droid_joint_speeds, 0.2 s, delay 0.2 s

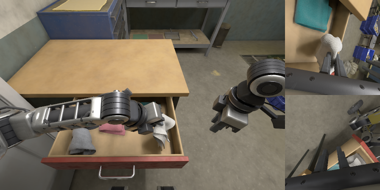R joints 80 71 -92 133 80 -80 2, 319 -240 851, 4 6 -100, -87 49 0, 24. L joints 49 27 -76 124 41 -70 -84, 337 -54 828, 25 -54 -80, 4 -82 57, 11. Torso joints 359. Base. Head 0 49. Camera 118 0 1229, 66 0 -75, 0 -100 0

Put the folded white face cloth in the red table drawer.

[0.00, 0.00, 0.00, 0.00, 0.00, 0.00, 0.00, 0.78, -0.13, 0.19, -0.03, -0.05, 0.01, 0.31, -0.17, 0.94, 0.000, 0.000, 0.000, 0.00, 0.00, 0.00]
